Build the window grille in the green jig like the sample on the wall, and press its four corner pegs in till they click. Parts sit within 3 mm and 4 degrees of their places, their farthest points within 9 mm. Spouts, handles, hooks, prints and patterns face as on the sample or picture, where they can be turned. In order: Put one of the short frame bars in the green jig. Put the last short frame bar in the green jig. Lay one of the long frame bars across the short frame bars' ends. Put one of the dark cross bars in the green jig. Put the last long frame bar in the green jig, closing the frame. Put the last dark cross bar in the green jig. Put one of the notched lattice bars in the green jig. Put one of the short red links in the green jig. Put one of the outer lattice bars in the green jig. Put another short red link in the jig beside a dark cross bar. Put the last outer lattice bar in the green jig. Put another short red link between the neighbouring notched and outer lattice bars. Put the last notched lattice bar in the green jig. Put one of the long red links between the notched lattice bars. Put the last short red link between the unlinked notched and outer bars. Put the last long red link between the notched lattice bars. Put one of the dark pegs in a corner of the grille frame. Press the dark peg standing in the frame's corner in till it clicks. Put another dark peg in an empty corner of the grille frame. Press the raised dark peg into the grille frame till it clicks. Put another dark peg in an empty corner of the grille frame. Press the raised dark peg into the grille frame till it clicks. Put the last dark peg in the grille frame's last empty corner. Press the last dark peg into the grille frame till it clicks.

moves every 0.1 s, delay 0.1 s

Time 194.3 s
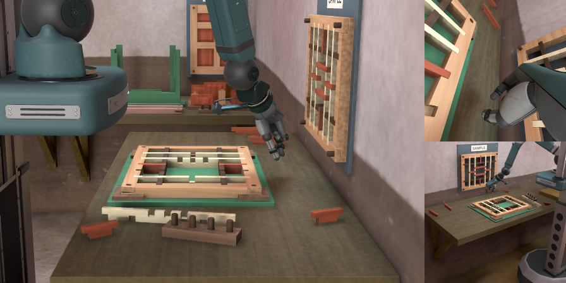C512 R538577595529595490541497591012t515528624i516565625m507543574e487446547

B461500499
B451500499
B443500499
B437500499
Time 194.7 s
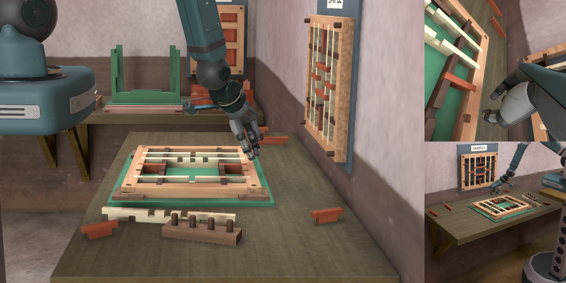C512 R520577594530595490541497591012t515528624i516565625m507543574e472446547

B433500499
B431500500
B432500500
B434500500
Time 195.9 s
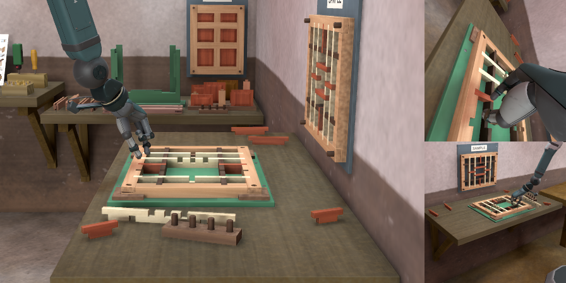C512 R458577593530595489541497591012t515528624i516565625m507543574e407447546

hold
hold
hold
R508499494502505501500t501499500i500501500
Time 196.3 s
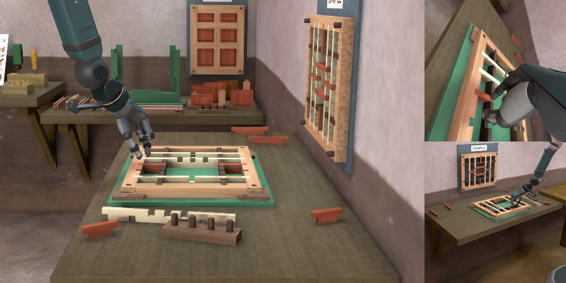C512 R458577593530595489541497591012t515528624i516565625m507543574e407447546

R517497488505511503500
R531494478508519506500
R543493469512526507500
R553493461515532508500
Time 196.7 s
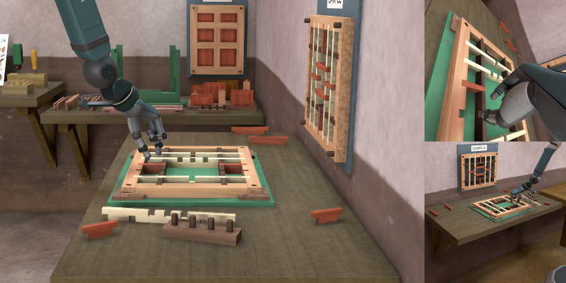C512 R467575587522597493559493581013t515527624i516566625m507543574e410446542

R558493457517535509500
R560494454518535508500
R559496453519535507500
R559498453520534506500
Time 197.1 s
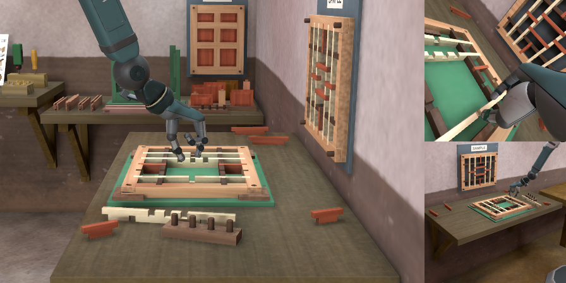C512 R490573571510599510590487541013t515527624i516566625m507543574e419448532

R559499453520533505500
R559501453520532504500
R558503452521531503500
R557506452521530503500
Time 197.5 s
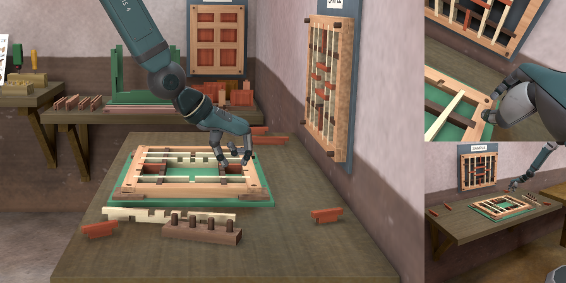C512 R514573554512593534599491491013t515527624i516566625m507543574e428455521

R557507453521529502500
R556508454521528501500
R553510456521527501500
R544513463518522500500
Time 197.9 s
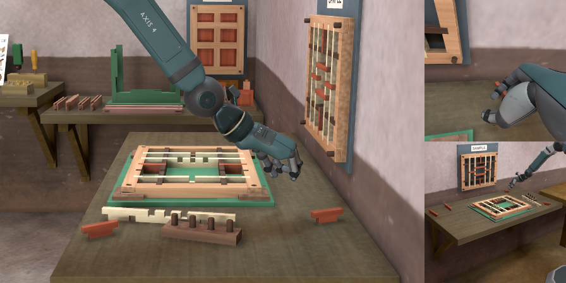C512 R538575537526581553587504451013t515527624i516566625m507543574e436468512

R533515471513516499500
R520515482508510499500
R510512490
R503507496501502500500
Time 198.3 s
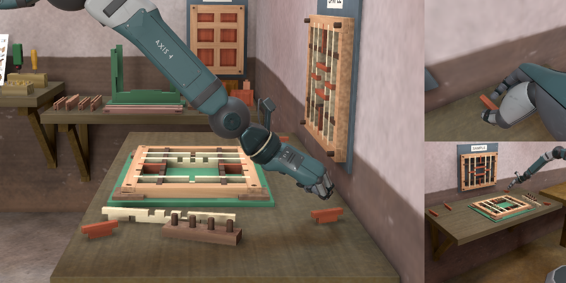C512 R551580528538571559575514435013t515527624i516566625m507543574e441483507

hold
hold
hold
R508510500500500499500
R514519501
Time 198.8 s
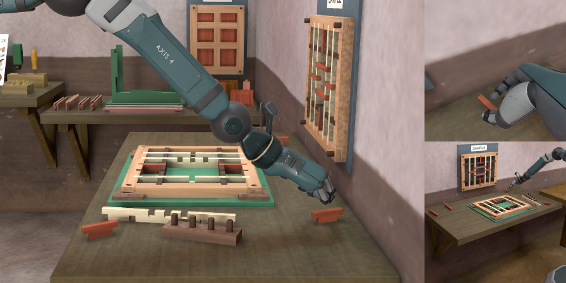C512 R552581528538571559575514435013t515527624i516566625m507543574e441485506

R512521501
R507516500t500504500i500495500
R502509499
R501506499i500495500
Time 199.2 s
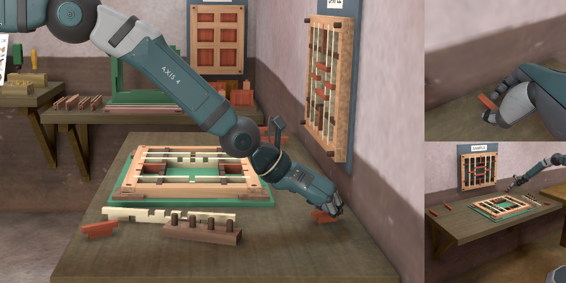C512 R556589528539571559575514435012t516528624i516565625m507543574e442497506

Rt499503500i500495500
R500502500t499503500i500495500
Rt500503500i501495500
Rt500504500i501494500
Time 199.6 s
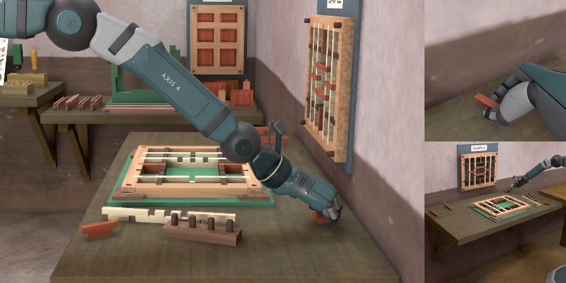C512 R556590528539571559575514435004t515532624i516559626m507543574e442500506

Rt501502500i501496499
R500499500t501507498i501492497m500500498
R500496500t501512496i502488495m500500497
R499491500t501513496m500500497
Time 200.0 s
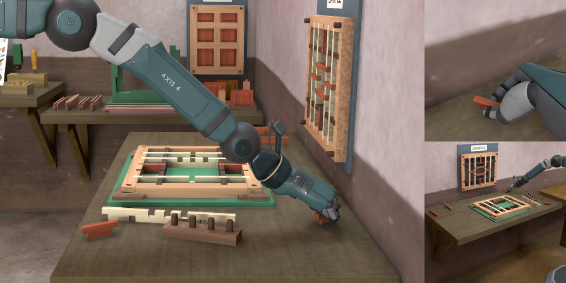C512 R556590528539571559575514435002t515533624i516556626m507543574e442500506

R495485499t501514496i502487495m500500497
R489481499m500500497
R483475500t502513496m500500497
R480474501m500500497
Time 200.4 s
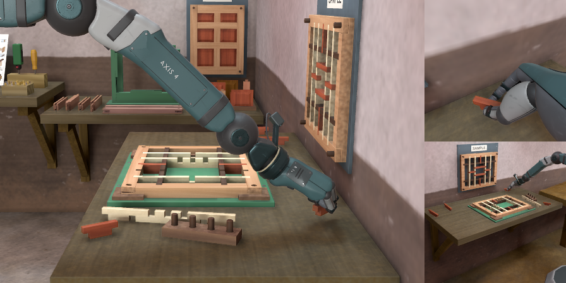C512 R554585527539570559575513435001t515534624i516556625m507544570e442491506

R484480504499499500500
R489487510499497501500m500500497
R487490522498495501500
R479489534497492501500m500500497
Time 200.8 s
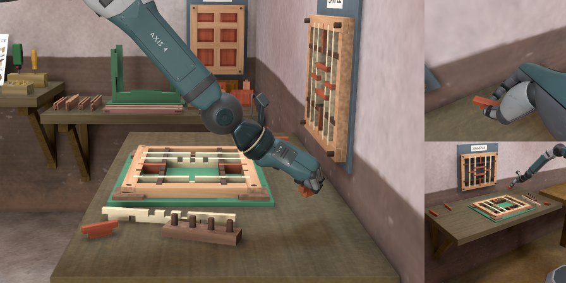C512 R547577529538571559576513436001t515534624i516556625m507544566e440478507

R470490547496489501500
R466491556495487501500
R464493560495485501500m500501499
R463494562495485500500
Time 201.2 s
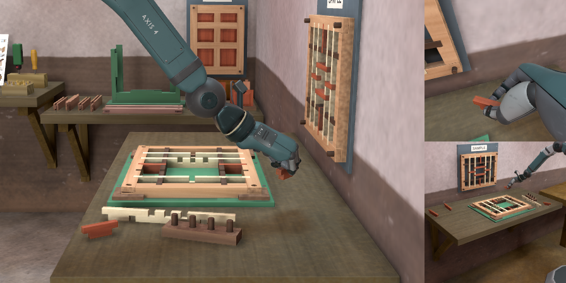C512 R536572546529574560584511447001t515534624i516556625m507544564e436469515

R462495562495484500500
R462496562495484501500
R462498563495484501500
R462499563495484500500
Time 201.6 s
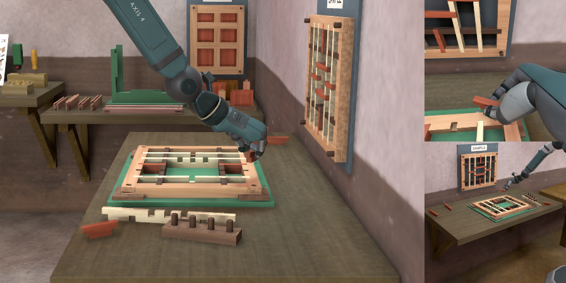C512 R520571571515579559594507466001t515534624i516556625m507545563e430462526

R462502562495483499500
R462502562495483499500
R462503562495484499500
R462505561496484499500
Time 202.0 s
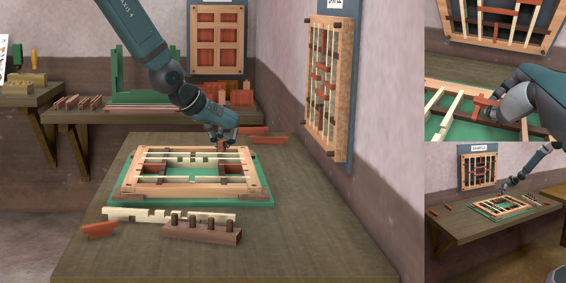C512 R504571596502584555599504489001t515534624i516556625m507545563e424461538

R466508553496486499500
R473509543497489499500
R483509528498493500500
R490508515499496500500
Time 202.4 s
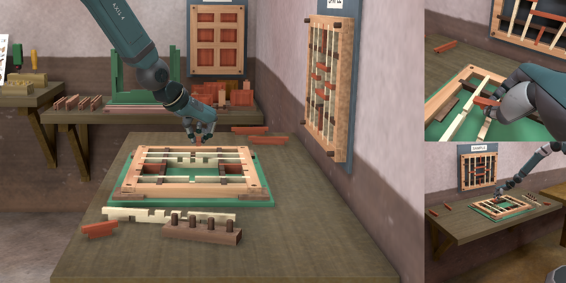C512 R490574617493587549600503509001t515534624i516556625m507545563e419465548

R496505507
R498502502
hold
hold
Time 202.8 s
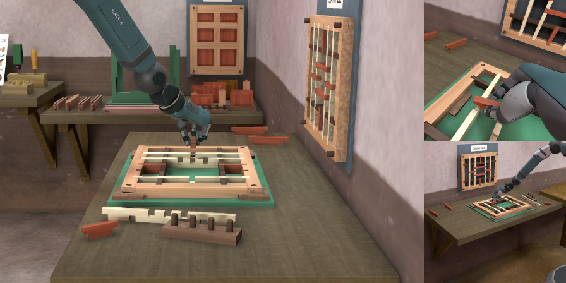C512 R487577621492587548599503512001t515534624i516556625m507545563e418467550

R500506499504504502500
R500512498507508503500
R500514498505506503500
R500513499
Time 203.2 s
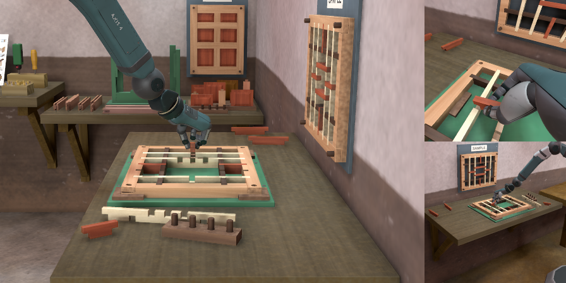C512 R487580621492584554600505506001t515534624i516556625m507545563e418469550

R500512498
R501509497
R501507497
R500506498
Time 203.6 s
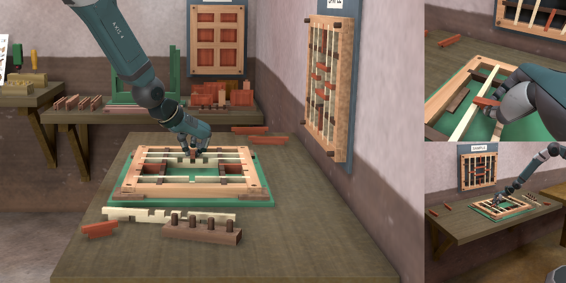C512 R487584620492584554600506505001t515534624i516556625m507545563e419472551

R500505499
R500505500
hold
hold
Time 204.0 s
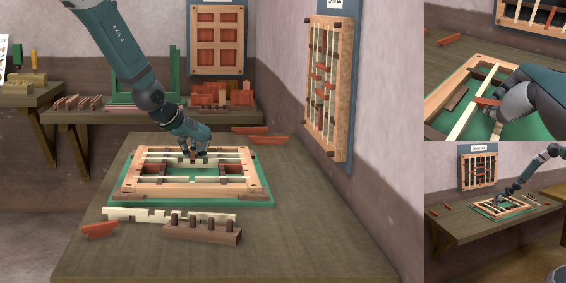C512 R487585620493584554600506505001t516534624i516555625m507545563e420474551

hold
R499501503
R499500506501500500500
R499500508
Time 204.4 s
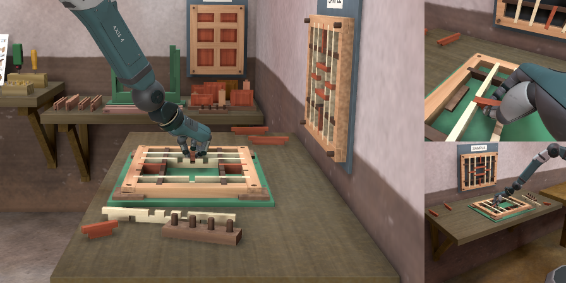C512 R487585620492584554600506505001t515534624i516556625m507545563e420474551

R499501508
R499502505
R500504501
R501504501
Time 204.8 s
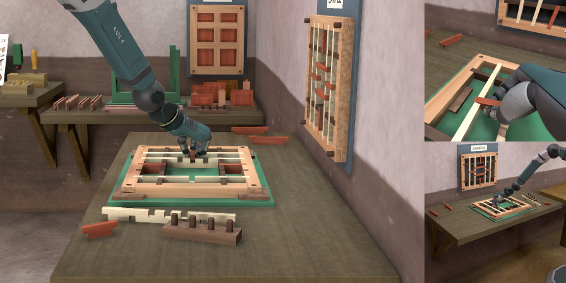C512 R487586622492583555600506505001t515534624i516556625m507545563e419475552

R502503501
R499502501i502488496
R496502501
R497503501
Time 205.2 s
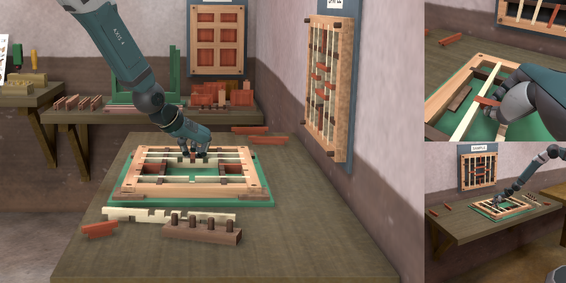C512 R487587622492583555600506505001t515534624i516556625m507545563e420476552

R500504501
R501505500
R501504498
R501504497
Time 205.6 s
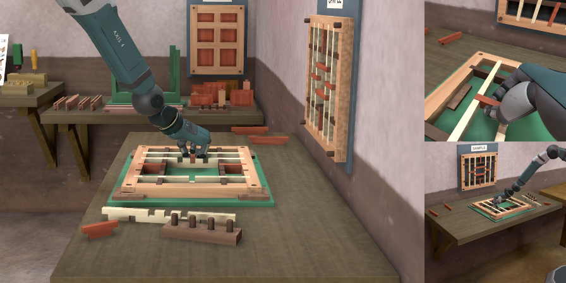C512 R487588622493583555600506505001t515535624i516556626m507545563e420476552

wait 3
R500502499t500506498i501494498
R500501499t499500500i500500501
R500500499t500498500i500502500
R500499499t500496500i500504499
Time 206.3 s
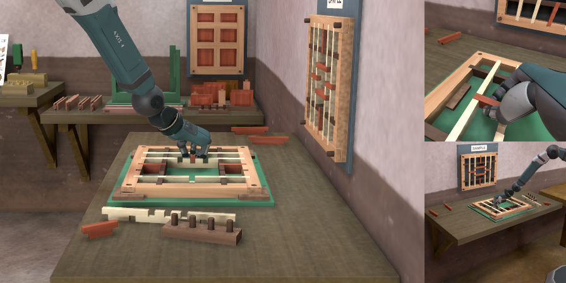C512 R487588621493583555600505505002t517533624i516557626m507545563e420476552

R500496499t500493500i499509499m500500502
R500494500t499494500i499509499m500500504
R500491500t499498500i499505500m500499504
R499487500t499501500m500499507
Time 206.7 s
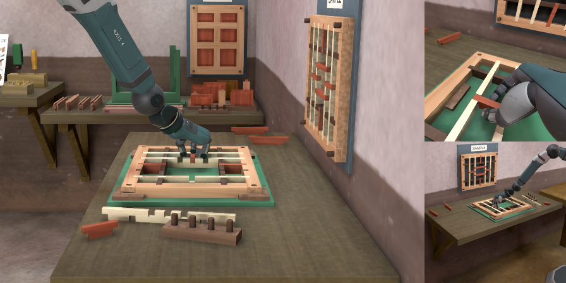C512 R487587621493583555600506505012t516527624i515564625m507545565e420475551

R495481494m499500504
R490477485m499501504
R481478471499501500500m500500502
R472483459500502500500m500500502
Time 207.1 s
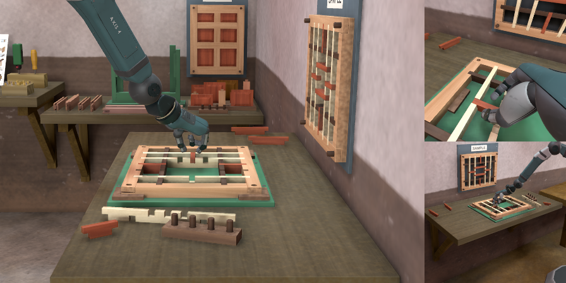C512 R485580618493583555600505505012t515528624i515566625m506544571e418467550

R464489449500503501500m500500502
R461494442500504501500m500500502
R459497439500505501500
R459500440500505500500
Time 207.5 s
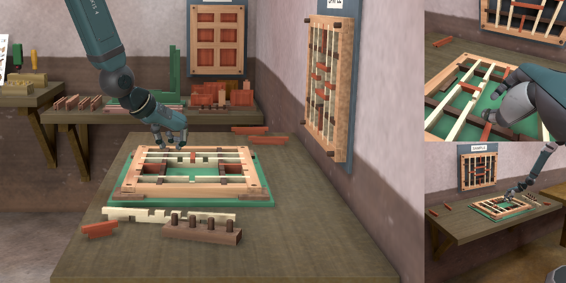C512 R472574598496584555600505500012t515528624i515566625m506544573e415452542

R458503440500505500500
R459505441499506501500
R461506444499506501500
R466507450500506501500
